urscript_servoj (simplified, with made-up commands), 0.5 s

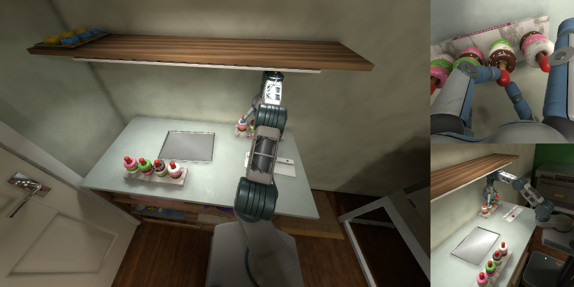R joints -27 35 49 44 -7 77 -32, 760 14 156, 18 0 -98, 84 53 15, 17, tips 0 -17 156, 109 0 150, 0 20 157, -99 0 155. Torso joints 588. Base. Camera 18 174 708, 66 9 -75, 14 -99 0
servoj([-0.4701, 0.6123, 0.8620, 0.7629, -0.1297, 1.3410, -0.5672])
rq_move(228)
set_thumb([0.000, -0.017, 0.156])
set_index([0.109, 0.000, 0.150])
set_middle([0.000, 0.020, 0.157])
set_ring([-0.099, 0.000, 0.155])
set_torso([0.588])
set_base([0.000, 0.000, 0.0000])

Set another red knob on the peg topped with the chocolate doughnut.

servoj([-0.4846, 0.6295, 0.8700, 0.7821, -0.1163, 1.3160, -0.5829])
rq_move(251)
set_thumb([0.000, -0.009, 0.153])
set_index([0.110, 0.000, 0.150])
set_middle([0.000, 0.006, 0.149])
set_ring([-0.098, 0.000, 0.156])
set_base([0.000, 0.000, 0.0002])
